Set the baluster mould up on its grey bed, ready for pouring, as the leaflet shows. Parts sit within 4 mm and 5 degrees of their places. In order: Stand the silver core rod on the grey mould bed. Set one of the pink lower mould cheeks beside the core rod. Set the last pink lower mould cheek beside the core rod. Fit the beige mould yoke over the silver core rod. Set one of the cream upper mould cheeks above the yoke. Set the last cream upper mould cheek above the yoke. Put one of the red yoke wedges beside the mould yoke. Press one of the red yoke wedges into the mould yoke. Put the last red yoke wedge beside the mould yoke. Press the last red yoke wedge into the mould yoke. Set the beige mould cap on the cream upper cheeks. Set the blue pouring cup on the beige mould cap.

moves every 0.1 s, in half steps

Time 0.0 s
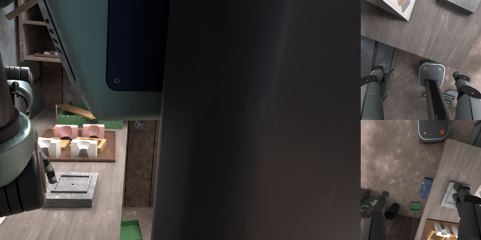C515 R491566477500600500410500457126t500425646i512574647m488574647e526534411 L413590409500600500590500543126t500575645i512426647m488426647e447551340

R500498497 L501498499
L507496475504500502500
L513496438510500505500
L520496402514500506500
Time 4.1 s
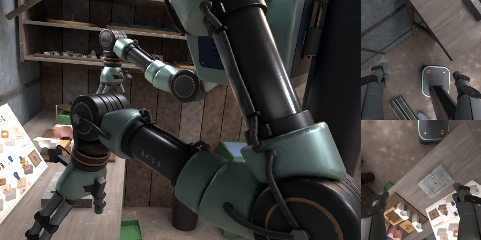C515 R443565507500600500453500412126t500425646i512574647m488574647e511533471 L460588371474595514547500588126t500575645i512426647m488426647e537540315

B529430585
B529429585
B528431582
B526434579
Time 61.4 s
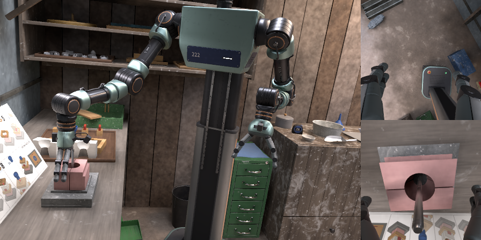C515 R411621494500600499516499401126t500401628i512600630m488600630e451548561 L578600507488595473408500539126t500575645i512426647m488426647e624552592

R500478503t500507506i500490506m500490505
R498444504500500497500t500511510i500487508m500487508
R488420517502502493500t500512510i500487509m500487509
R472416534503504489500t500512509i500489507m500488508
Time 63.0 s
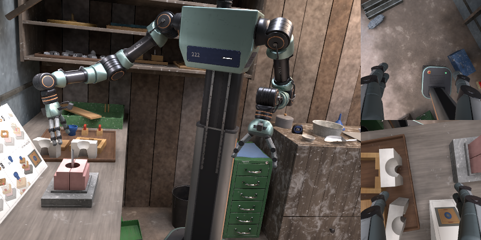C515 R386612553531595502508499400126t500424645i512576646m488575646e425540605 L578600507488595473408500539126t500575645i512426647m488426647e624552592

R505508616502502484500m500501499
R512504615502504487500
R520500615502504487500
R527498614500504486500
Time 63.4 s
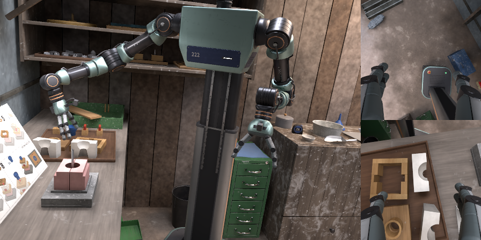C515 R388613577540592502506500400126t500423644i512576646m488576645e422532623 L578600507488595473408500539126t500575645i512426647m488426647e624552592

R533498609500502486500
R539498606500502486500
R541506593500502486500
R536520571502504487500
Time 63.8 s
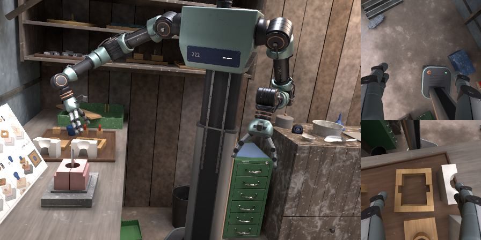C515 R395614598549587502504500400126t500423644i512576646m488576645e421519636 L578600507488595472408500539126t500575645i512426647m488426647e624552592

R524522540
R514512517
R504502504
hold
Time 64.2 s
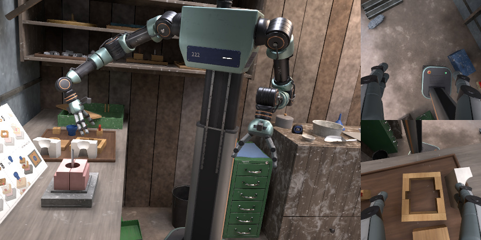C515 R398617603551586502503500400126t500423644i512576646m488576645e422520637 L578600507488595472408500539126t500575645i512426647m488426647e624552592

hold
R500526497500500497500
R500556494
R504574493
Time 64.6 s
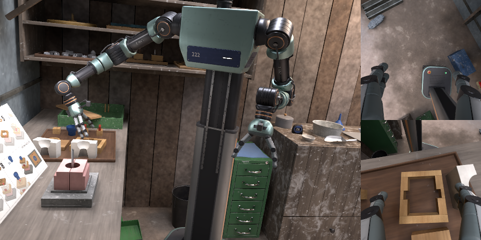C515 R398622603553585501503500400126t500423644i512576646m488576645e425529634 L578600507488595472408500539126t500575645i512426647m488426647e624552592

R503572497
R504566499500500500500
R504550499
R503526500
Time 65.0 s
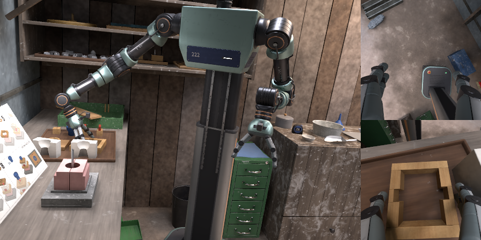C515 R398636602554584501503500400126t500423644i512576646m488576645e429540622 L578600507488595473408500539126t500575645i512426647m488426647e624552592

hold
hold
hold
Rt500508502i500494501m500496502
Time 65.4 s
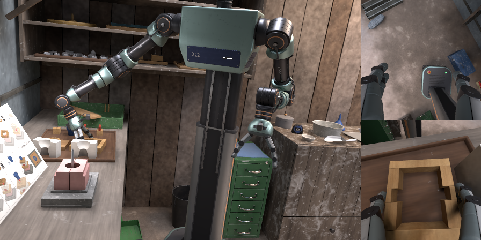C515 R398637602553585501503500400126t500423644i512576646m488577645e429541620 L578600507488595472408500539126t500575645i512426647m488426647e624552592

Rm500501500
Rt500507501i500496501
Rt500504501i500497501m500497501
R501498499t500513504i500488504m500486505
Rt500523506i500479506m500478507
Rt500528506i500477506m500478507
Rt500529505i500477505m500479506
Ri500477504
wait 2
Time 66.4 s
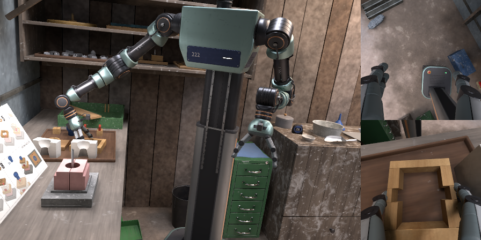C515 R398637602553585501503500400126t500429646i512571647m488573646e429541620 L578600507488595472408500539126t500575645i512426647m488426647e624552592

R501468501500502500500
R496434501500506500500
R476412509500514500500
R453408511500522500500
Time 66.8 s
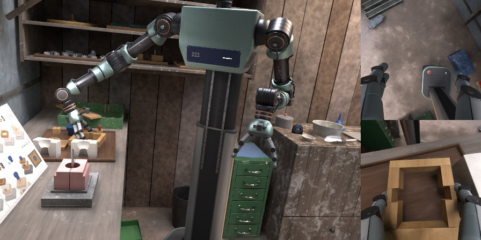C515 R396627603553585499498500400126t500429646i512571647m488573646e426533630 L578600507488595473408500539126t500575645i512426647m488426647e624552592

R432416498500526500500
R422426475500528500500
R434442441499528499500
R456452421501526499500
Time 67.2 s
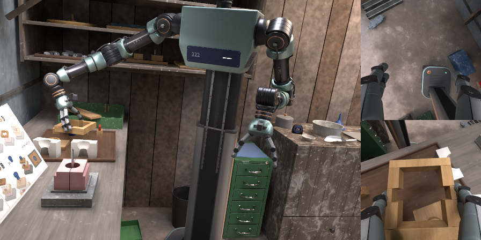C515 R381612598551585489479499402126t500429646i512571647m488573646e420527625 L578600507488595472408500539126t500575645i512426647m488426647e624552592

R476460419500524500500
R492468430501522501500
R515478428499522501500
R532486418499526501500
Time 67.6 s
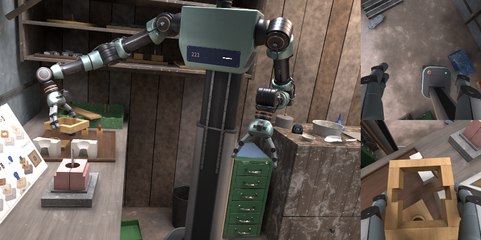C515 R379606582549585481464500407126t500429646i512571647m488573646e419527622 L578600507489595473408500539126t500575645i512426647m488426647e624552592

R544486407500530500500
R549482400500532500500
R549476394499532499500i500476504m500482505
R547474395497532500500
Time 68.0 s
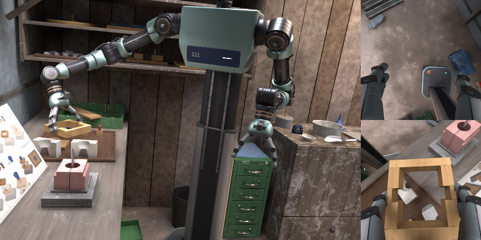C515 R388603562544585471444500417126t500429646i512571647m488573646e420526626 L578600507489595473408500539126t500575645i512426647m488426647e624552592

R546472397499532501500
R549468397500534500500
R549466397499534499500
R547466398497532500500
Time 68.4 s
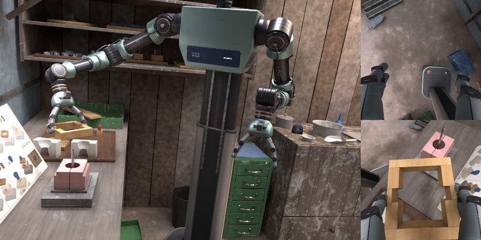C515 R397598540536585462427500432125t500429646i512571646m488573646e421529625 L578600507489595473408500539126t500575645i512426647m488426647e624552592

R549466397499532501500
R547466398500534500500i500475505
R549470394500534500500
R547480398500532500500
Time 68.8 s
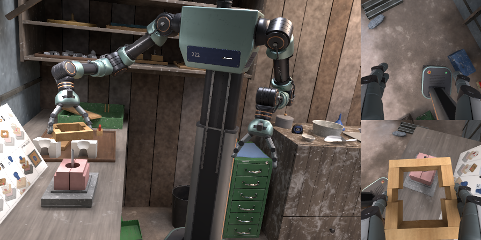C515 R406592519526585455413500450125t500429646i512571646m488573646e426539617 L578600507489595473408500539126t500575645i512426647m488426647e624552592

R549494397500532500500
R546514402500532500500
R539546422499532501500
R527572450499530501500
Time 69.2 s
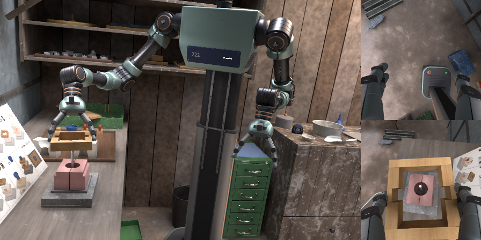C515 R414595499515585450404500471125t500429646i512571646m488573646e440553600 L578600507489595473408500539126t500575645i512426647m488426647e623552592

R515582475500524500500
R506568492500518500500
R503540500499510501500
hold
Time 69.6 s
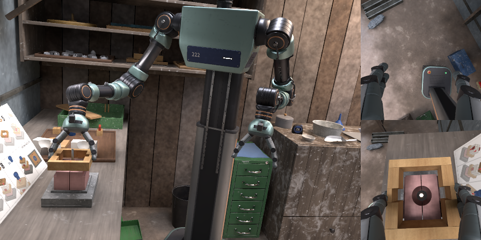C515 R416609495508585448401500484125t500429646i512571646m488573646e448558596 L578600507488595473408500539126t500575645i512426647m488426647e624552592

hold
hold
hold
hold
R500498503503500500500i500474505m500483505
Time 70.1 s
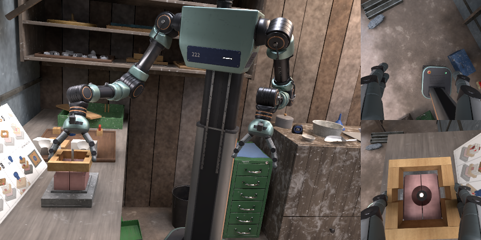C515 R416609495508585448401500484125t500429646i512571646m488573646e448558596 L578600507488595473408500539126t500575645i512426647m488426647e624552592

R500498503504500502500
R501498501504500502500
R503496503504500502500
R503496503506500500500
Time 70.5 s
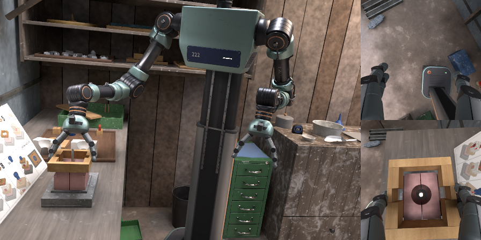C515 R416610495507587451401499484125t500429646i512571646m488573646e449558595 L578600507488595473408500539126t500575645i512426647m488426647e624552592

R503496503506500500500
R501498501504500502500
R503500503504500502500
R503502503504500502500
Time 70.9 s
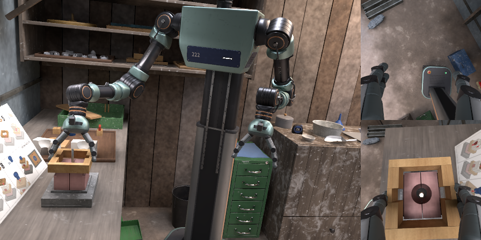C515 R416610496507589454401499484125t500429646i512571646m488573646e449558593 L578600507488595473408500539126t500575645i512426647m488426647e624552592

R501506501
R500508503
R500508503
R501508501i500473505m500484505
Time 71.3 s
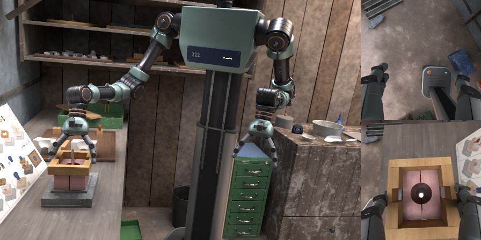C515 R416612496506589455401499484125t500429646i512571646m488573646e449559592 L578600507488595473408500539126t500575645i512426647m488426647e624552592

R501508501
R501508501
R501508501
R501508501
